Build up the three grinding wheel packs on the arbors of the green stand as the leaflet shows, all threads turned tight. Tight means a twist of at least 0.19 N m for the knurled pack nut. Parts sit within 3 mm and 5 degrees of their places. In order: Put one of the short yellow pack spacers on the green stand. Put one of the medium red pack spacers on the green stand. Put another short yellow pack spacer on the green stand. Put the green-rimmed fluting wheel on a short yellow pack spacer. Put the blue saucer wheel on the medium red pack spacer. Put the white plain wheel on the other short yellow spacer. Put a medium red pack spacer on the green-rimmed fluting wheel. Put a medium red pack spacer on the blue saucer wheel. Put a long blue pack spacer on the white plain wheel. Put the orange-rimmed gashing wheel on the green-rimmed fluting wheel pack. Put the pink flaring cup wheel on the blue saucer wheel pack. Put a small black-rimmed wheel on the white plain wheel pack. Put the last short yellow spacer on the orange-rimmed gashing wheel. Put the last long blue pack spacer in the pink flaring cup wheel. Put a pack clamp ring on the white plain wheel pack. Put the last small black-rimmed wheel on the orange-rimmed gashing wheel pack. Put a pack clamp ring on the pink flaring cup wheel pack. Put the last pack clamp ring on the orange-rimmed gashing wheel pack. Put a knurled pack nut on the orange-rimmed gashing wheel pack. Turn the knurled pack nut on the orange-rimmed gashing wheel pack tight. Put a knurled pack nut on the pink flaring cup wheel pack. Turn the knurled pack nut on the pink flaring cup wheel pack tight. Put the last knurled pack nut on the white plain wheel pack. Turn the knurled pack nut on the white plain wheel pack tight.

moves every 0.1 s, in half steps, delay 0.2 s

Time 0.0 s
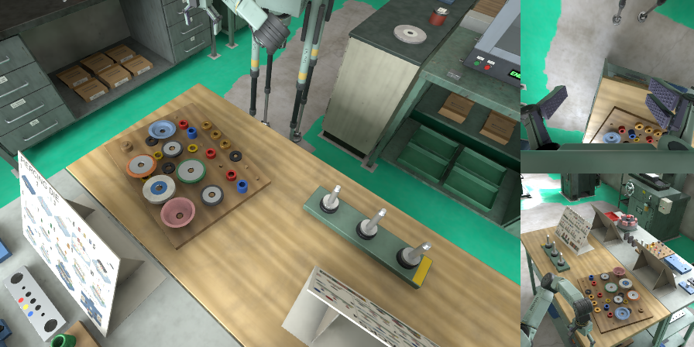C555 R450650532500600500592500461120e516623482

hold
B502501500
B508505500
B516511501
B525517501
B533522501
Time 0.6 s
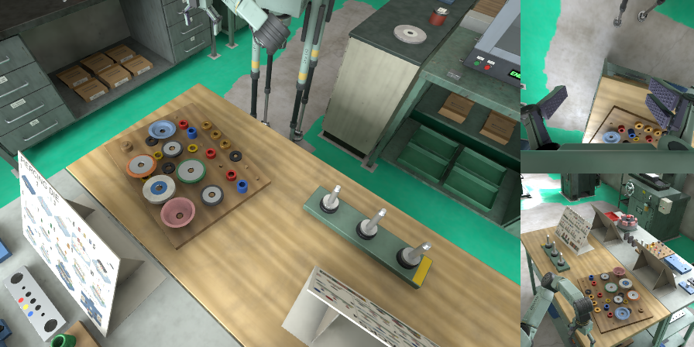C555 R451649530500600500592500461120e517623480

B539526501
B545530501
B549532501
B552535502
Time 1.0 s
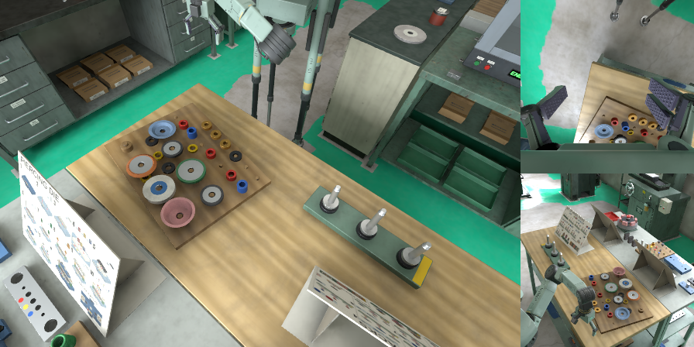C555 R455650509500600500592500462120e521623458

B554536502
B556537502
B557538501
B557538501
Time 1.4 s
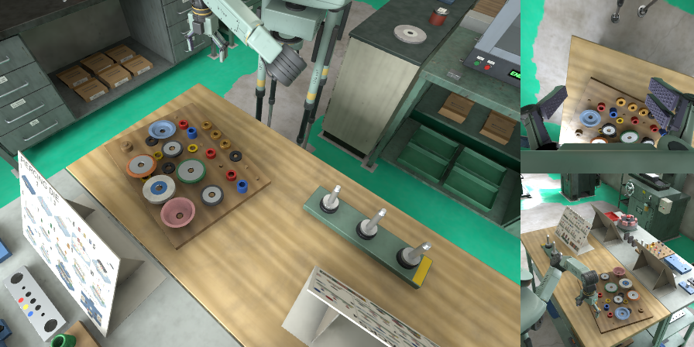C555 R460649484500600500593500462120e526623438

B554536502
B550534502
B546531501
B540526501
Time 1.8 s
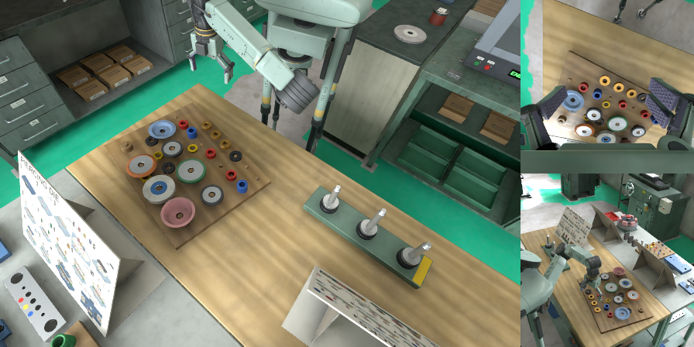C555 R466650455500600500593500463120e532623409

B535523501
B527518501
B519513501
B512508501
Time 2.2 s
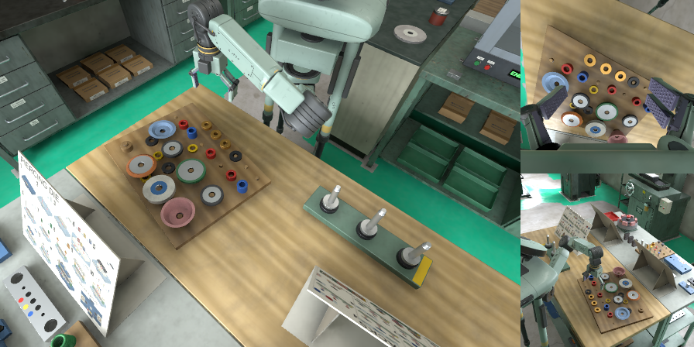C555 R471650435500600500593500463120e537624387

hold
hold
hold
hold
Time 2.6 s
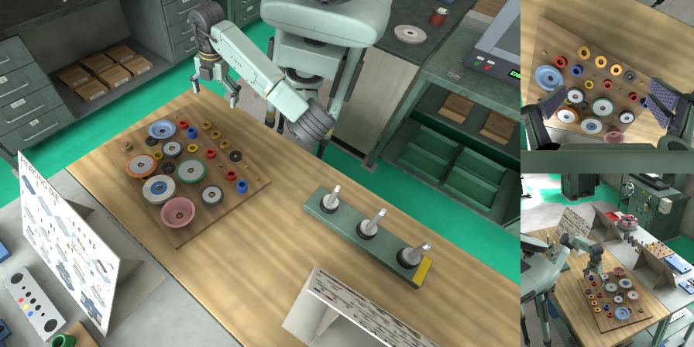C555 R472650430500600500593500463120e539624380

hold
hold
R498502500500492500460
R496504498500484500460
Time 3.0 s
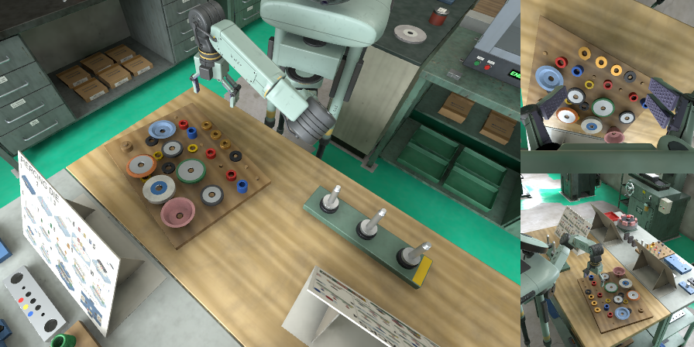C555 R472650430500600500593500463120e539623381

R496506498500474500460
R494508497500466500460
R492510497500464500460
R493512495500464500460e504498500
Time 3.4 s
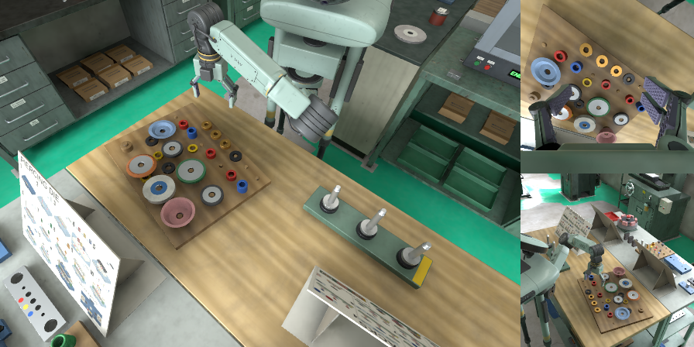C555 R471651430500600500597500477104e540622382

R493514495500464500461e493512493
R489516495500464500500e496504498
R487516494500464500500e504494502
R487516492500464502500e498504498
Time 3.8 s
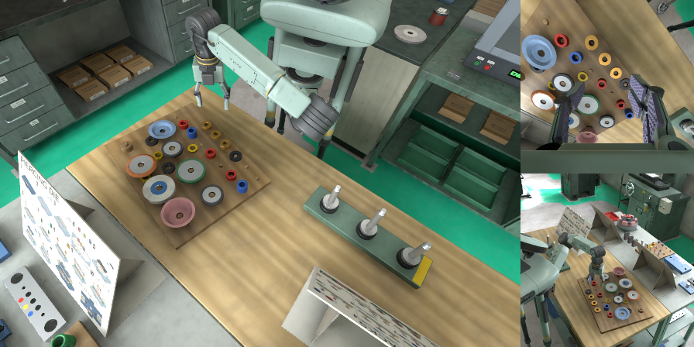C555 R469654429500600500600500505068e541621382

R487520492500464502500e491516491
R487522492500464500500e493510495
R485522492500464500500e491510495
R485520492500464500500e487516492
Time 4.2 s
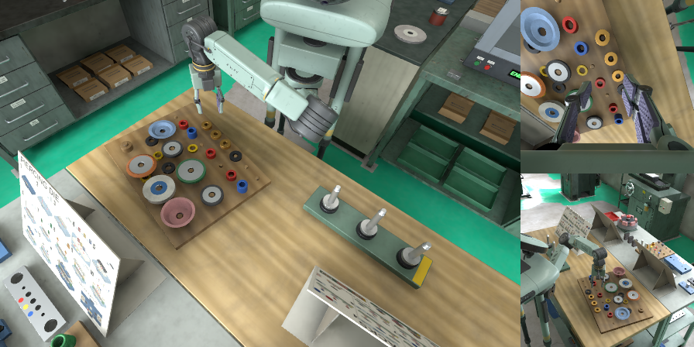C555 R466658427500600500595500532052e540622381

R485520492500464500500e491510495
R485522492500464500500e498500500
R487522492500464500500e494506497
R487522492500464502500e489516493
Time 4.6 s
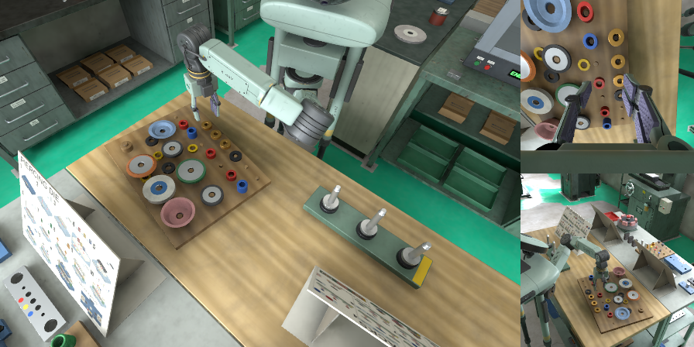C555 R463662426500600500583500556052e538624380

R485520492500464502500e491510495
R485520492500464500500e496498502
R485520492500464500500e492508497
R485520492500464500500e485520492
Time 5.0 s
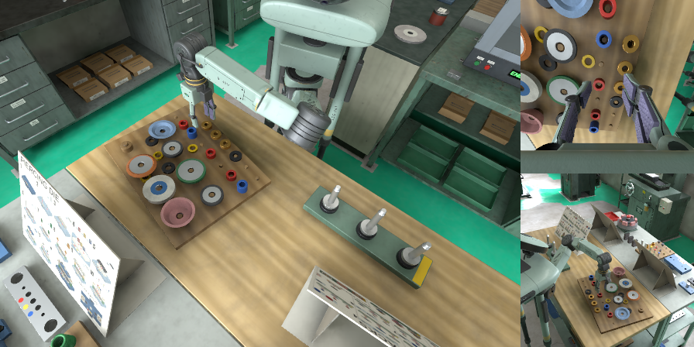C555 R460667424500600500564500577052e536626380

R485522492500464500500e489514495
R485522492500464500500e496502500
R487520492500464500500e492508497
R487520492500464502500e487522492
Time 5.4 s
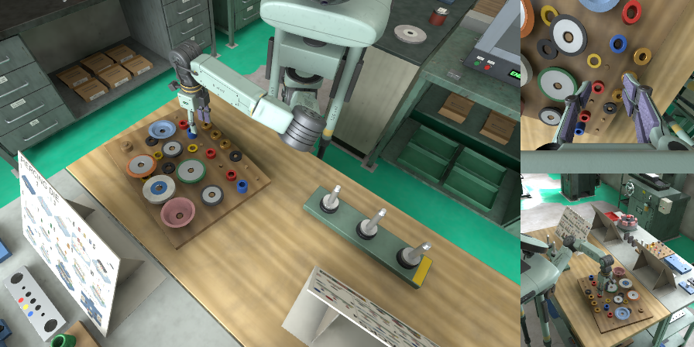C555 R457672422500600500540500592052e534628379

R485522492500464502500e489516495
R487522492500464500500e494500501
R487518494498464500500e496494503
R489516495498464500500e490508497
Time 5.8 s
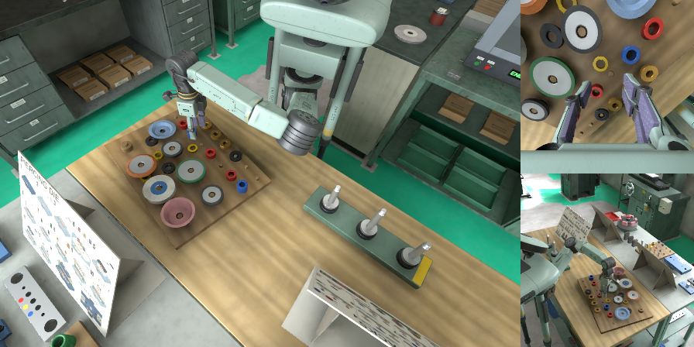C555 R453676421500600500513500599052e532631378

R489514495500464500500e489522491
R491514495500466500500e493514495
R493514495500472500500
R493510495500478500500
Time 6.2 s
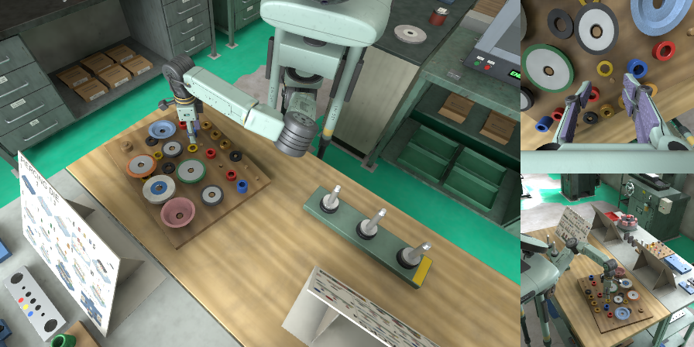C555 R451680419500600500486500599052e530632377

R492508497
R494508497
R496506498
R496504498
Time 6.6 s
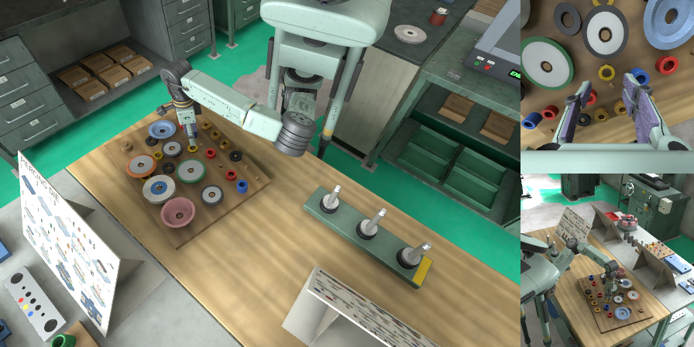C555 R449682419500600500474500596052e529632378

R498504500
R498504500
hold
R498502500
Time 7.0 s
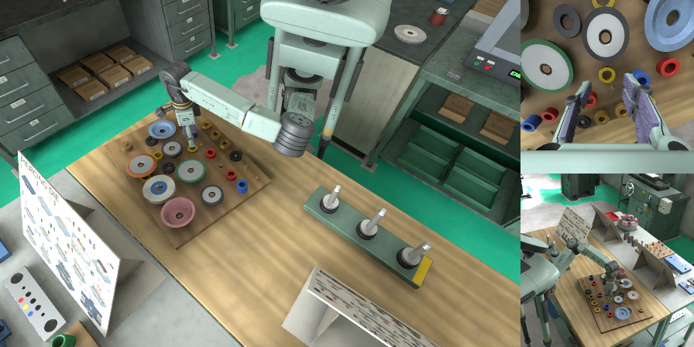C555 R449683418500600500474500597052e528633378

hold
R498502498
hold
hold
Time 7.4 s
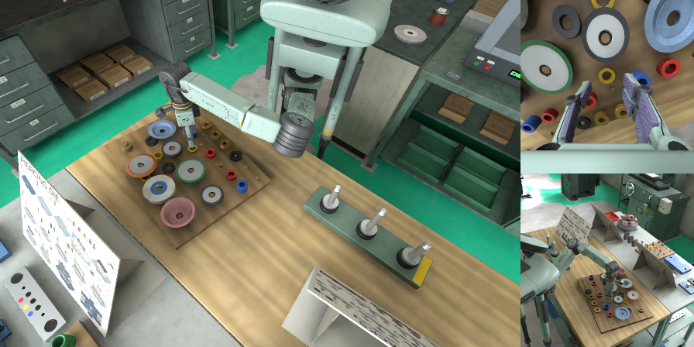C555 R448684418500600500474500597052e528633377

hold
R500516500
R498530500
R496542500
R496546500
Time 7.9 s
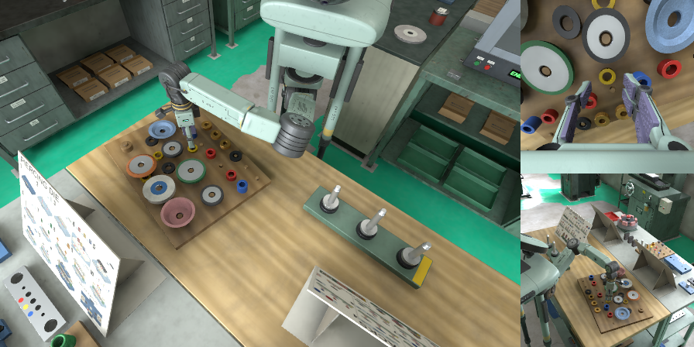C555 R448685418500600500474500597052e528634377

R498542500
R500530500
R500516500500498502500
hold
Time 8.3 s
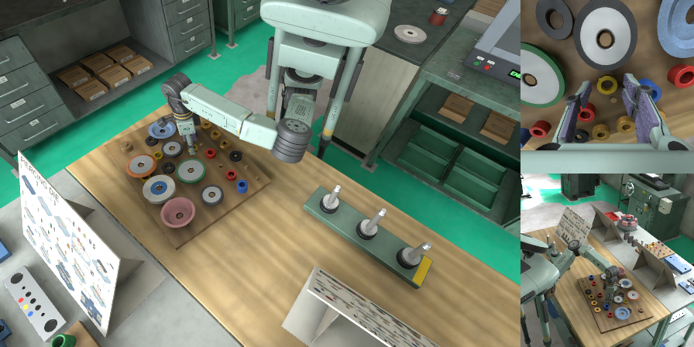C555 R447694418501600500474500597052e527638376

hold
R500500500500500500470
hold
hold
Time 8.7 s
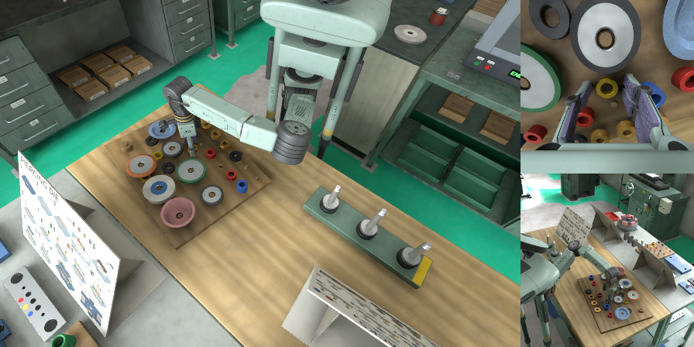C555 R447696418500600500473500596052e528638376

hold
hold
hold
hold
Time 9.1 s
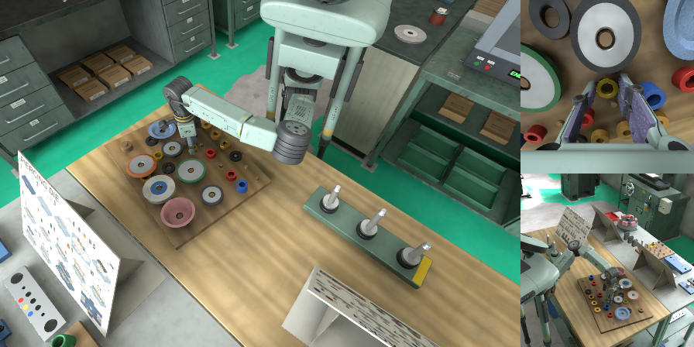C555 R447696418500600500473500596035e528638376

hold
hold
hold
R500478500
R500454500500502500500
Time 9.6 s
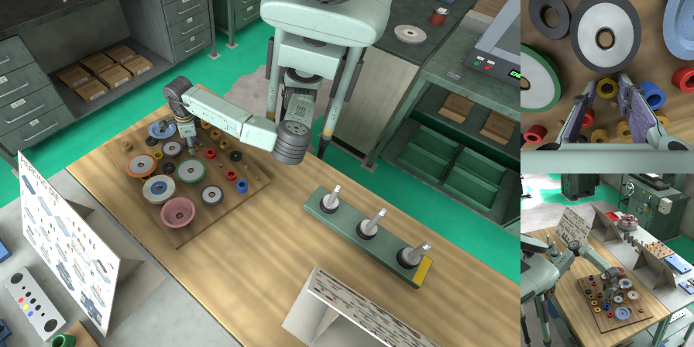C555 R447696418500600500473500596035e528638376

R504432498500504500500
R513424493500506500500
R536428482500510500500
R562444471500514498500e559496493
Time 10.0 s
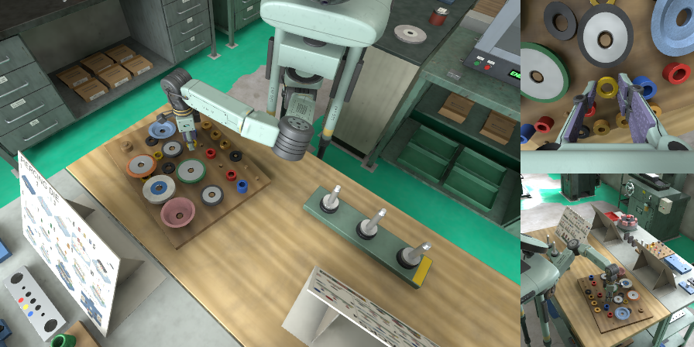C555 R448687418500600500475500597035e528635377

R581462461500514498500e578512487
R592476457500514498500
R596480455500516498500
R594480455500516498500
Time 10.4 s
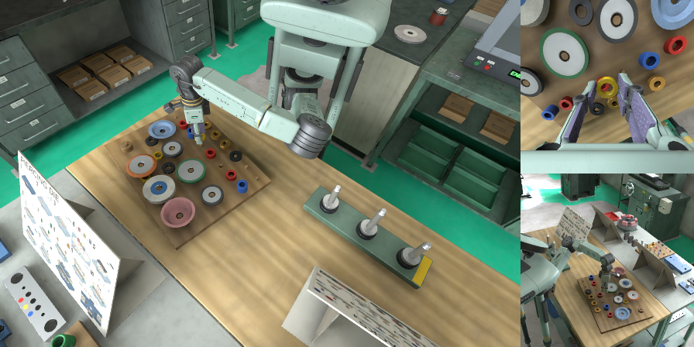C555 R460674412499600500483500599035e541633376

R596480453500514498500e609500517
R596480455500514498500e609490529
R598478455500516498500e610488539
R596480455500516498500e600498540
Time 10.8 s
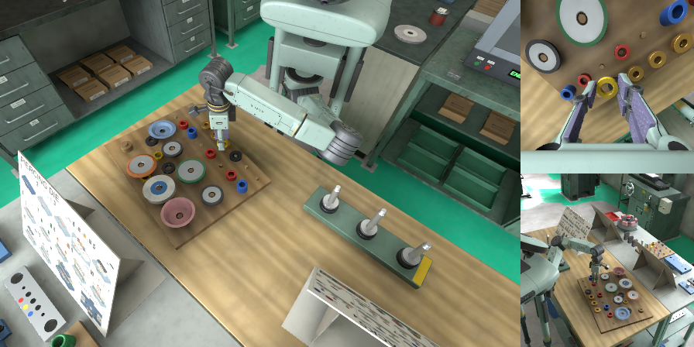C555 R480670402499600500494500600035e563636376

R594480455500514498500e595496548
R596478455500514498500e596490558
R594478457498514498500e587488563
R596478453498516498500e582490568
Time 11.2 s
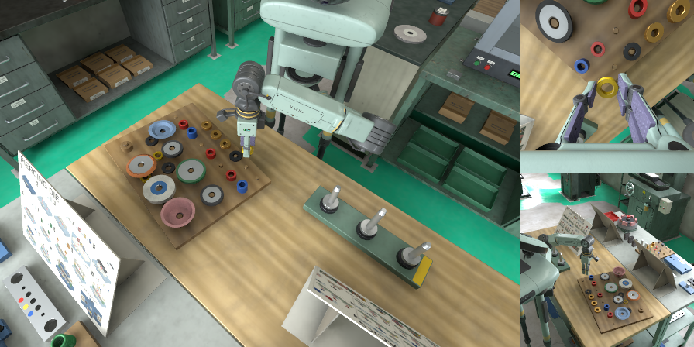C555 R501665392499600500506500600035e586635385

R598480453500516498500e574490571
R596480455500514500500e564492568
R594480453500514500500e554490567
R593484451498516498500e545486566
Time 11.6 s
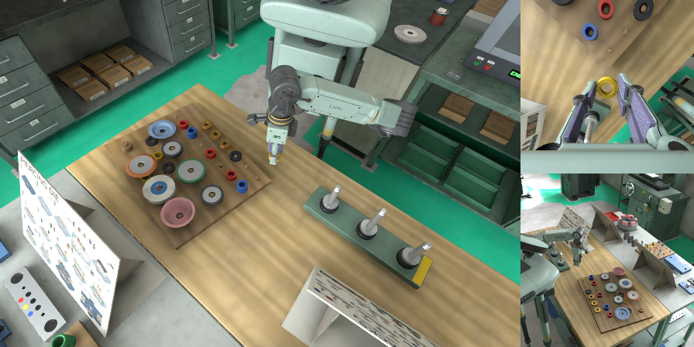C555 R521661382500600500517500598035e604633399

R595488447498516498500e535486561
R591490446500514498500e528484554
R589492444500514498500e520496535
R588496442498514500500e515504524
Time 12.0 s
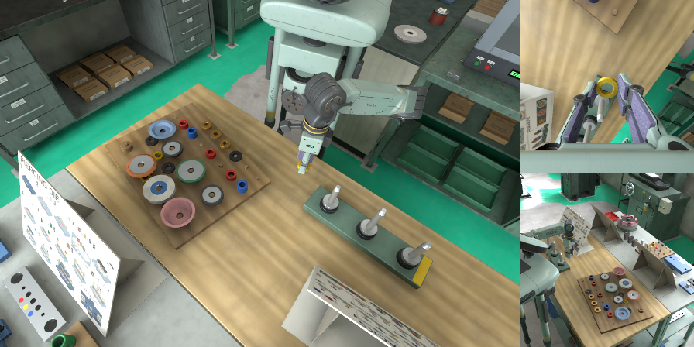C555 R542657372499600500529500596035e614631413

R590500438498514500500e512500522
R590500438498514498500e507502511
R586500438498516498500e502500502
R584502438498516498500e498502496
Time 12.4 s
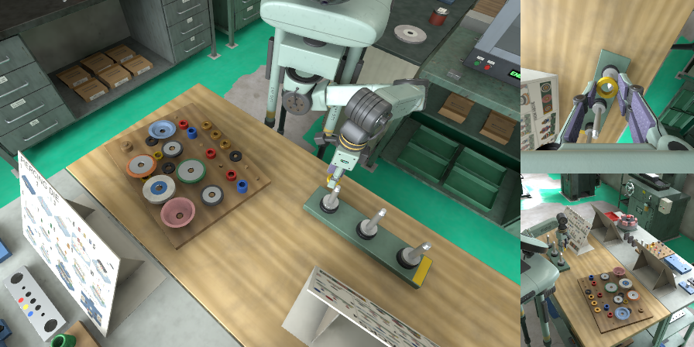C555 R564656358499600501540500592035e618631420

R584502438498514498500e495498493
R586502436498514500500e491498487
R588500434498516500500
R586502436498514498500
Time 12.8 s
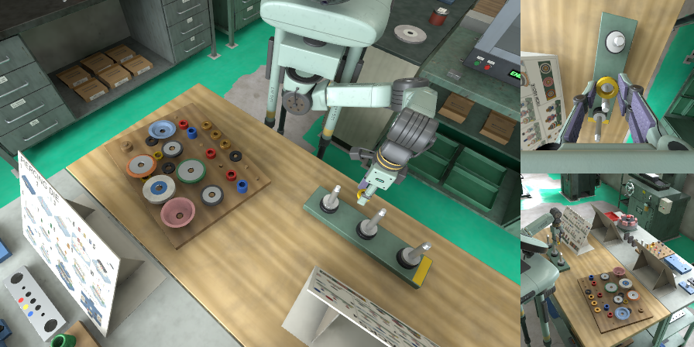C555 R580656346499600501549500587034e618631419

R586504436498514498500
R586508436498514498500
R578518437498512498500
R570526440498508496500
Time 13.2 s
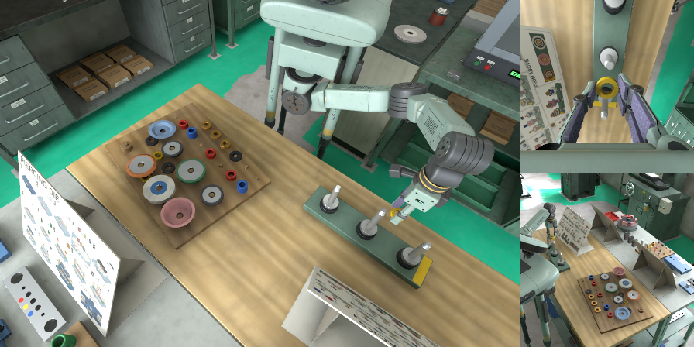C555 R600656333499600501558500581034e614632413

R554526452
R534520468496502498500
R516510482
hold
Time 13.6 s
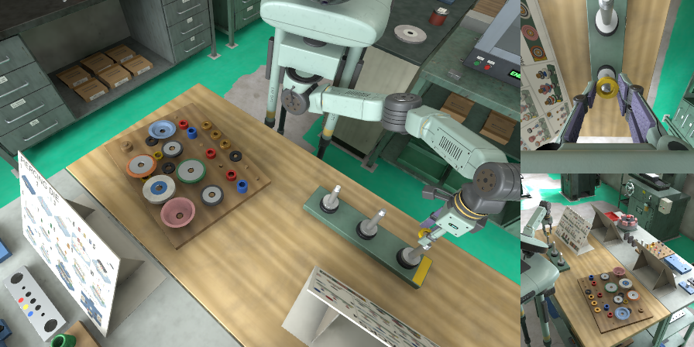C555 R615660321499600501563500577034e608634403

hold
hold
hold
R500512496
